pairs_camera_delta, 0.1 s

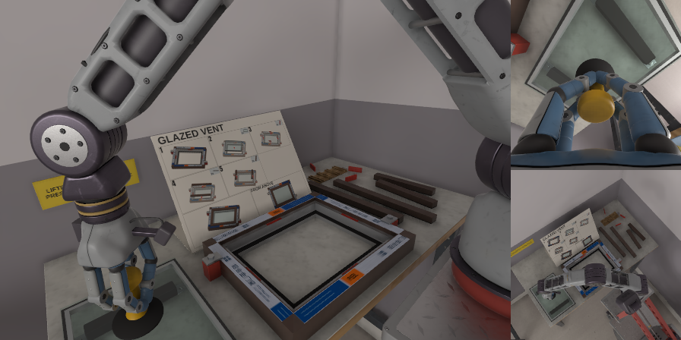R -186 193 422, 6 92 38, -16 38 -91, 0, tips 19 -4 146, 18 5 146, -18 4 146, -18 -5 146. Base. Camera 429, -6 -93 -37

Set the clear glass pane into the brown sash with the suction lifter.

position x=+6 y=+7 z=-6 rotation rx=-0.1 ry=-1.1 rz=-0.5 grip=+1 thumb thumb_x=-1 thumb_y=+29 thumb_z=-20 index index_x=+0 index_y=-42 index_z=-34 middle middle_x=+0 middle_y=-42 middle_z=-34 ring ring_x=+0 ring_y=+42 ring_z=-34 | base forward=+0 left=+0 turn_left=+0.0
